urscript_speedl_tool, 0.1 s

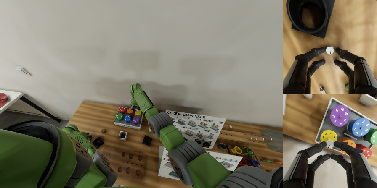R -40 743 453, 0 100 0, -97 0 -26, 17, tips 18 -16 147, 18 17 147, -18 8 143, -18 -6 143. L -461 870 199, 0 100 0, -44 0 -90, 24, tips 19 21 146, 18 -19 145, -18 -20 145, -18 20 145. Base. Camera 884, 0 77 64, 100 0 0

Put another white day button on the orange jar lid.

speedl(in_tool([0.000, 0.000, 0.000, 0.00, 0.00, 0.00]), a=5) # right
rq_move(251) # right
set_thumb([0.000, 0.000, 0.000]) # right
set_index([0.000, 0.000, 0.000]) # right
set_middle([0.000, 0.000, 0.000]) # right
set_ring([0.000, 0.000, 0.000]) # right
speedl(in_tool([0.000, 0.000, 0.000, 0.00, 0.00, 0.00]), a=5) # left
rq_move(212) # left
set_thumb([0.000, 0.018, 0.004]) # left
set_index([0.000, -0.024, 0.004]) # left
set_middle([0.000, -0.024, 0.007]) # left
set_ring([0.000, 0.026, 0.006]) # left
set_base([0.000, 0.000, 0.00])
